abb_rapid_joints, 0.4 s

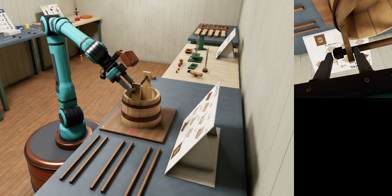R joints 26 -15 114 38 46 -52, 620 -162 1036, 73 14 -67, -15 99 3, 47. Base. Camera 1103 -1052 1489, -37 81 -45, 91 42 2
MoveAbsJ [26.0,-15.0,113.9,38.1,45.9,-52.4], vmax, fine, tool0;
g_MoveTo 47.1;
Set_base [0.0,0.0,0.0];

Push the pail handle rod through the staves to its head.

MoveAbsJ [26.2,-14.8,113.7,38.2,46.2,-52.5], vmax, fine, tool0;
Set_base [0.0,-0.1,0.0];
